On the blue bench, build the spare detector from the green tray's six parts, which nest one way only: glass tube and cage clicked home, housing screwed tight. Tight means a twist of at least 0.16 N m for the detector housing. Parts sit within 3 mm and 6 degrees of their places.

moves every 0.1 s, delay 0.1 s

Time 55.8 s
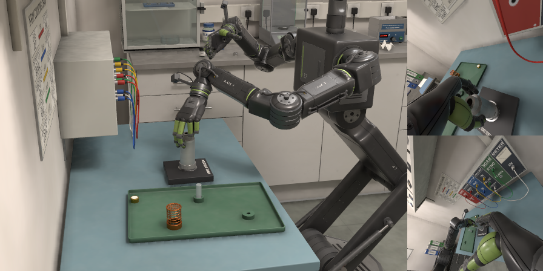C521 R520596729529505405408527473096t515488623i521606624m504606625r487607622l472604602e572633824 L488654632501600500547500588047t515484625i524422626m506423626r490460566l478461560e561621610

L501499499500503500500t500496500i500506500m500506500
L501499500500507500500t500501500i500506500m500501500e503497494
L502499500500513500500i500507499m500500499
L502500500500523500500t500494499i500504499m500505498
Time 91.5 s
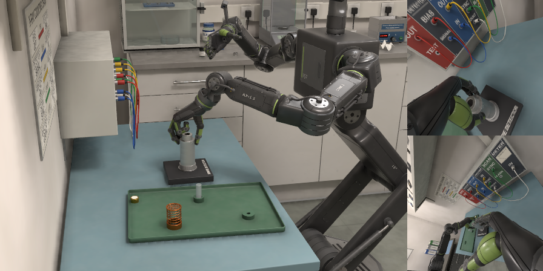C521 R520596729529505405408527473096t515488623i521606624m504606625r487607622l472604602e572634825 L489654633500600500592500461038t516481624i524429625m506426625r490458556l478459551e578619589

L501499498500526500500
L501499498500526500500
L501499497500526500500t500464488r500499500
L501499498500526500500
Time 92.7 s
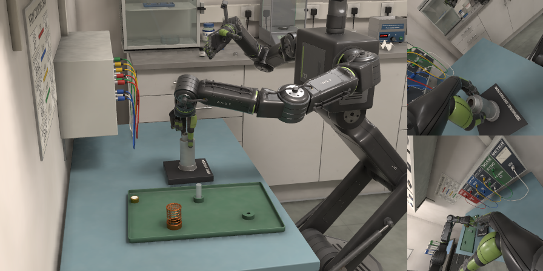C521 R520596729529505405408527473096t515488623i521606624m504606625r487607622l472604602e572634824 L490654632500600501514501401038t518481624i524429625m505427625r490457556l478459551e563614603

Lt496464487
Lt497472492i498514497m501514496
L500499499499500500500t498490498i500505499m500505499
L500499499499499500500t500501500i500499500m500499500
L501499499499498500500t500503500i500497500m499497500
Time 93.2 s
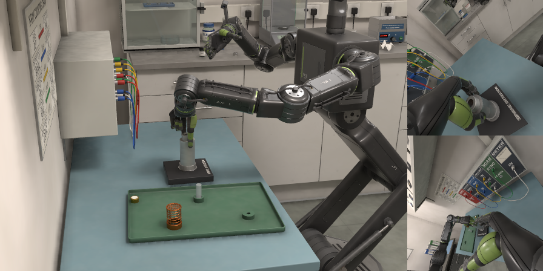C521 R520596729529505405408527473096t515488623i521606624m504606625r487607622l472604602e572634824 L490654632500600500514500401040t518482624i524428625m506426625r490457556l478459551e563614603

L501499499500495500500t500504500i500495500m500495500
L501499499500488500500t498509500i500490500m500490500r500501502l500501502
L501499500500479500500t498507500i500491500m501493500r500502506l501502506
L501499500500467500500t498503500i500495500m501497500r500501504
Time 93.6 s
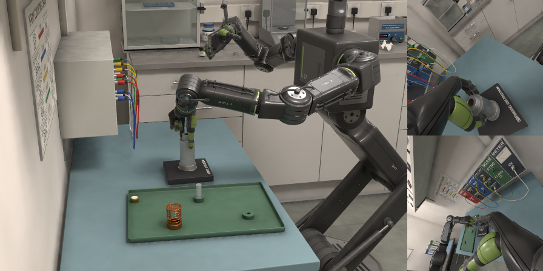C521 R520596729529505405408527473096t515488623i521606624m504606625r487607622l472604602e572634824 L490654632500600499528499404054t517488625i524420626m505418625r490458557l478459552e567616599

L501499500500457500500l500501502
L501499500501454501500t499499500r500500502l500500502
L501499501501455501500t499499500
L500499502501454501500e508513497
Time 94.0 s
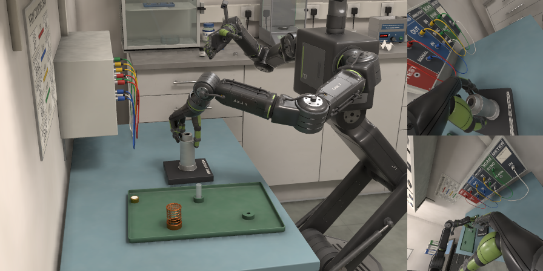C521 R520596729530505405408527473096t515488623i521606624m504606625r487607622l472604602e572634824 L490654632501600499579499439057t516489624i524417626m506417625r490459562l478461557e577618590

L499499501501452501500r500500502l500500502e500517505
L499499500501451500500r500500502
L500498500500451500500r500500502l501500501
L500499499500458501500
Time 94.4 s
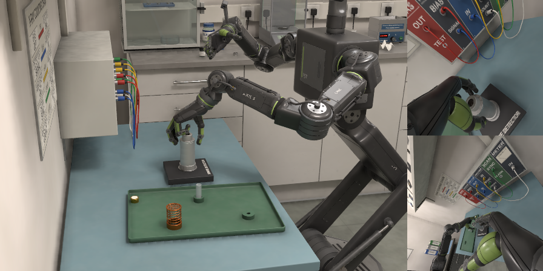C521 R520596729529505405408527473096t515488623i521606624m504606625r487607622l472604602e572634824 L489654633501600500600499507057t515489624i524417626m506417625r490459564l478461559e574622593

L500499499500467501500r500501501
L501499499499481499500
L501499499499493499500
hold
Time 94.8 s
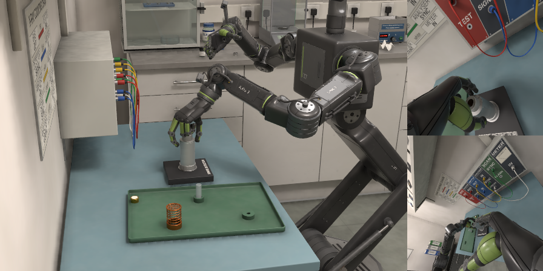C521 R520596729529505405408527473096t515488623i521606624m504606625r487607622l472604602e572634824 L489654633500600500589500546057t515489624i524417626m506417625r490460566l479461559e570623598

hold
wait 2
Lt500495500i500505500m500505500
L501499500500501500500
Lt500495500i500505500m500505500
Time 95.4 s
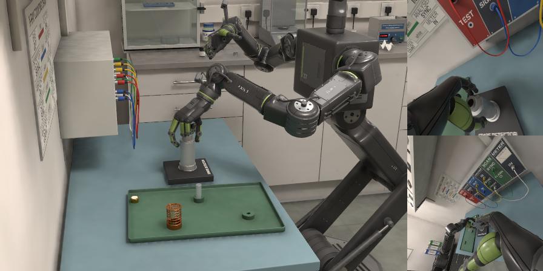C521 R520596729529505405408527473096t515488623i521606624m504606625r487607622l472604602e572634824 L489654632500600499589500546052t515487625i524420626m506420626r490460566l479461559e570623598

L501499499500501500500t500496500i500505500m500505500
L501499499500502500500t500496500i500506500m500505500
L501499499500503500500t500501500i500506500m500505500
L502499499501506500500i500506500m500501500
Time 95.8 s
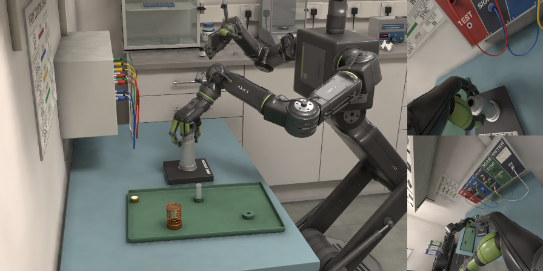C521 R520596729529505405408527473096t515488623i521606624m504606625r487607622l472604602e572634824 L489654633500600499590500544043t516484625i524427626m506425626r490460566l479461559e570623598

L502499499501511500500i500503500
L502499500500518500500t500485498i499507499m500507498r500500499l500500499
L502499500500523500500t502470493i498514496m500514495r500500497l500500497
L502499500500525500500t503461487i497520494m499519493
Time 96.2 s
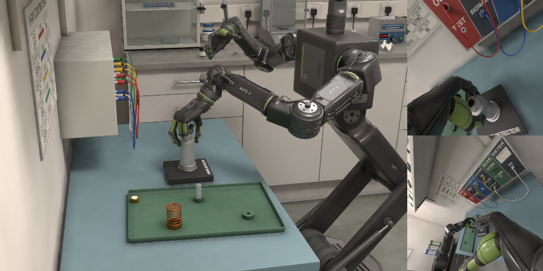C521 R520596729529505405408527473096t515488623i521606624m504606625r487607622l472604602e572634824 L489654633501600500597500524040t516483624i524429626m506427625r490460565l479461559e574623594

L502499500500526500500t500463488r500500497
L502499500500527500500t497462487i498521493m500519493r500500497l501499498
L502499500500526500500t495463487l501499498
L502499500501519500500t494463487r500500497l501499498
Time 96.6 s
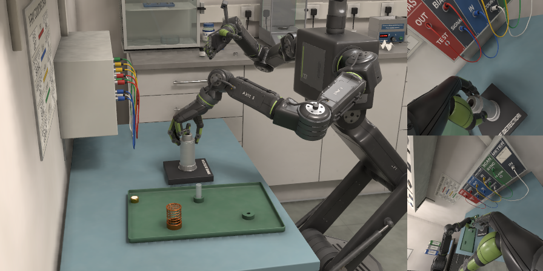C521 R520596729529505405408527473096t515488623i521606624m504606625r487607622l472604602e572634824 L489654632501600499599499485037t523480624i524429625m504428625r490460561l479460556e577623591

L501499500500498500500t491463487r500499497l500500498
Lt489463487l500500498
hold
Lt489463487i497521494r500499498l500499498
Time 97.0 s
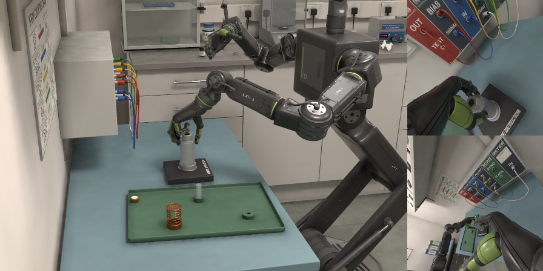C521 R520596729529505405408527473096t515488623i521606624m504606625r487607622l472604602e572634824 L489654632501600499599499484037t523481624i525429625m504429625r490459558l479460553e577623591

hold
Lt490467490i497517496m502515495
Lt495486497i499507498m501507498r500500501l500500501
Lt501501500i501500500m500499500l500501501
Lt501503500i501498500m499498500
Lt500504500i500496500m500496500
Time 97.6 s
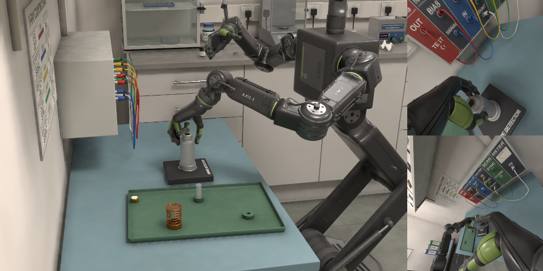C521 R520596729529505405408527473096t515488623i521606624m504606625r487607622l472604602e572634824 L489654632501600499599499484041t523483625i525428626m504427625r490459558l478459553e577623592

Lt496512500i500486500m501486500r500501502l501501502
Lt494511500i499486500m502485500r500502503l501502503
Lt494507500i499491500m502491500r500501506l501501505
Lt496501500l500500504
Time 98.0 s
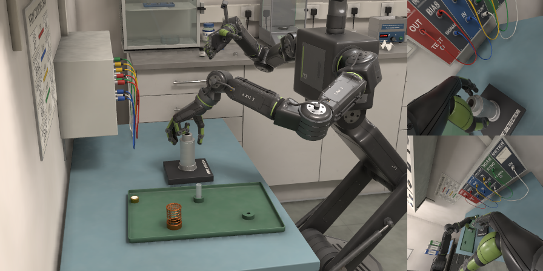C521 R520596729529505405408527473096t515488623i521606624m504606625r487607622l472604602e572634824 L489654632501600499599499483066t518494625i524414626m505413625r490460561l479461556e577623592

Lt497499500
Lr500500502l500500502
Lr500500502
L502498499
L501495499501492501500
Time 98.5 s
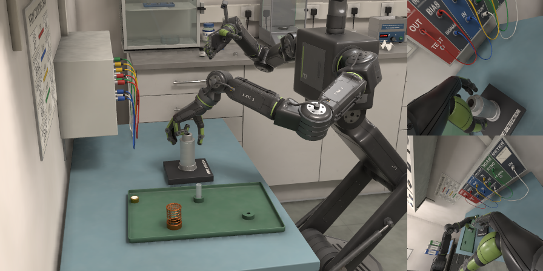C521 R520596729529505405408527473096t515488623i521606624m504606625r487607622l472604602e572634824 L489654632501600499599499483065t515493625i524414626m506414625r490460566l479461559e577623591

L501491500501482501500
L501485500501475501500
L500480500500470501500
L501478497500467500500
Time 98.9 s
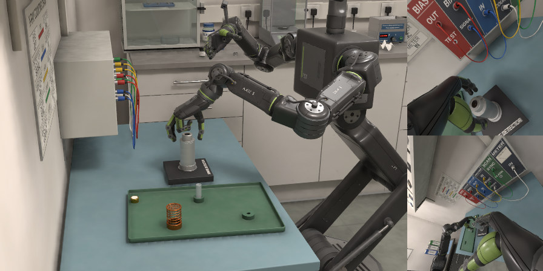C521 R520596729529505405408527473096t515488623i521606624m504606625r487607622l472604602e572634824 L489648632499600500598501519065t515493625i524414626m506414625r490460566l479461559e573621594

L502478494500466500500
L502481492500470500500
L501486493500475500500e487488511
L501492495500484500500e492492507
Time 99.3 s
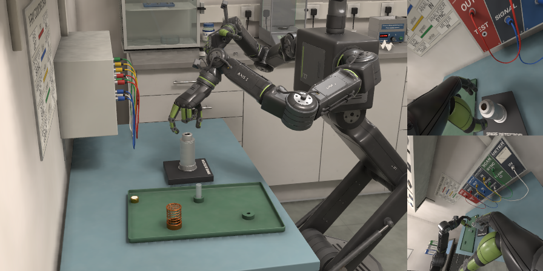C521 R520596729529505405408527473096t515488623i521606624m504606625r487607622l472604602e572634824 L489641630499600500580500560065t515493625i524414626m506414625r490460566l479461559e567616599

hold
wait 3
L502499500
hold
hold
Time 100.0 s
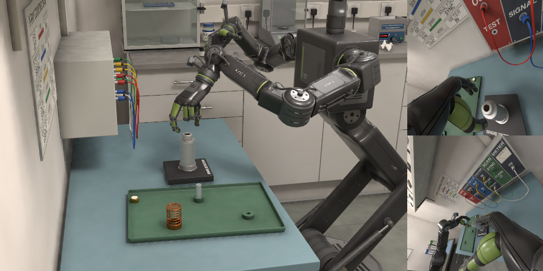C521 R520596729529505405408527473096t515488623i521606624m504606625r487607622l472604602e572634824 L489640629500600500577500564065t515493625i524414626m506414625r490460566l479461559e566616600

hold
Lt500501500i499498500m500503499
Lt500506501i497492501m499520492
Lt500513500i494485500m499536474
Lt500516498i494484498m500537459
Lt500513498i494490497m501522459
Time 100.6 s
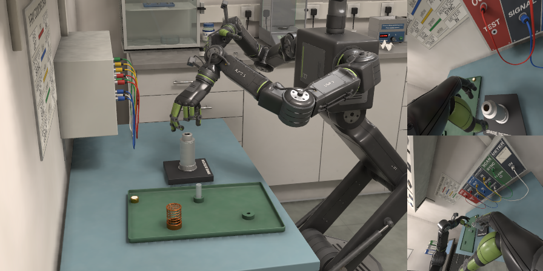C521 R520596729529505405408527473096t515488623i521606624m504606625r487607622l472604602e572634824 L489640629500600500577500564065t515502625i520401626m505443609r490460566l479461559e566616600

hold
Lm501501490
Lm500500497
hold
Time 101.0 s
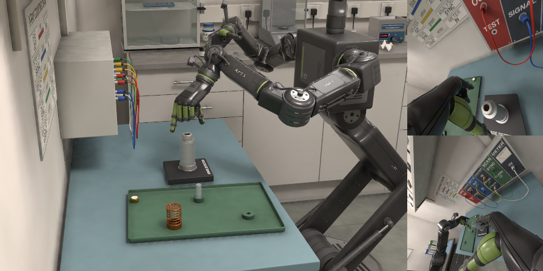C521 R520596729529505405408527473096t515488623i521606624m504606625r487607622l472604602e572634824 L489640629500600500577500564070t515512623i515399625m506456574r490460566l479461559e566616600

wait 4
L502499498t500498501i500501500
L503496495501500501500t500483501i500511500
L505493490502499502500t500484501
L509497480505497506500
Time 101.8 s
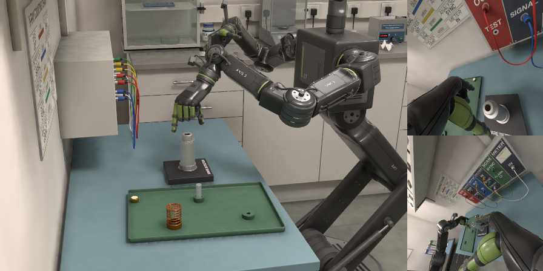C521 R520596729529505405408527473096t515488623i521606624m504606625r487607622l472604602e572634824 L490639627498600501577500564052t515499625i515409626m506456574r490460566l479461559e568616598

L513504472509495511500t500490499i500508499
L516510464512494515500t500487500i500512500
L518513460514493516500t500486500i500513500
L518514459515492517500t500488500i500512500
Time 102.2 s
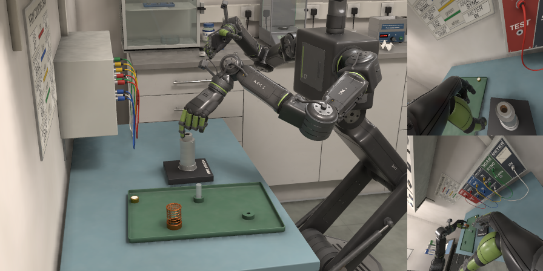C521 R520596729529505405408527473096t515488623i521606624m504606625r487607622l472604602e572634824 L495642613477596517570504572032t515486624i515421625m506456574r490460566l479461559e585624585

L518515460515492517500t500499500i500501500e558512476
L518516460514492517500t500493499i501509499m500500499r500500499l500500499
L518516460514492517500t500499500i500504500m500501500r499500500l500500501
L517517461514493517500t500497500m500501500
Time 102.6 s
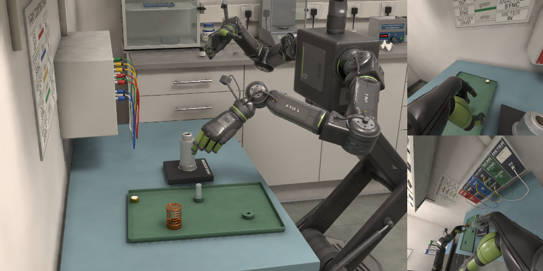C521 R520596729529505405408527473096t515488623i521606624m504606625r487607622l472604602e572634824 L502649596451581532559504581021t515479624i516429625m506456574r490460565l479461559e611628577

L515518463514493517500t500498500i500502500r500500501l500500501
L512519468512493516500t501484497i502516496m500499498r500499498l500499498
L508519475510495513500t500498500i500501500m500499500r501500500l501500500
L502516486507497508500t500493499i500507499m500499499r500500499l501500499
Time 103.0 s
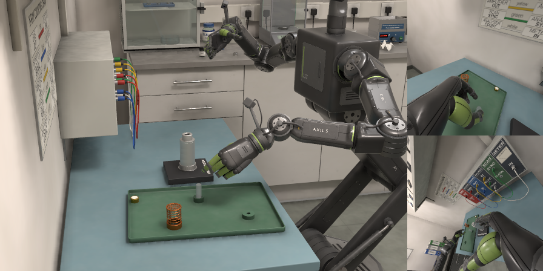C521 R520596729529505405408527473096t515488623i521606624m504606625r487607622l472604602e572634824 L506657582431561539550501586007t516470623i517438623m506456573r490459565l478461559e627629575

L497511495504498504500t499507502i498491502m500500502r500500501l500500501
L497506499m500500501
L499502500i499494501r500500501
hold
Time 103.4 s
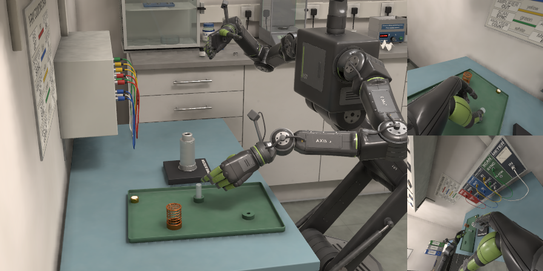C521 R520596729529505405408527473096t515488623i521606624m504606625r487607622l472604602e572634824 L505660580428557540549500587018t515476625i515430625m506456574r490460566l478461560e628632576

hold
hold
hold
L500499501
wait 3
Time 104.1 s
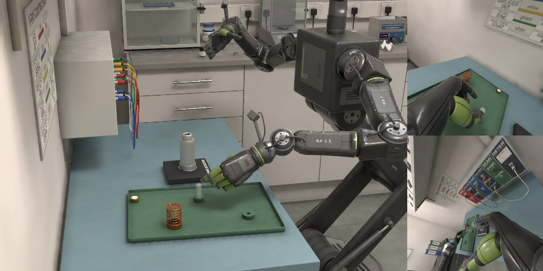C521 R520596729529505405408527473096t515488623i521606624m504606625r487607622l472604602e572634824 L505660580428557540549500587019t515477625i515430625m506456574r490460566l478461560e627632576

L496505504500499501500t500499500i500501500
L493511507e492512505
L491514508499499500500e490513506
L490514508
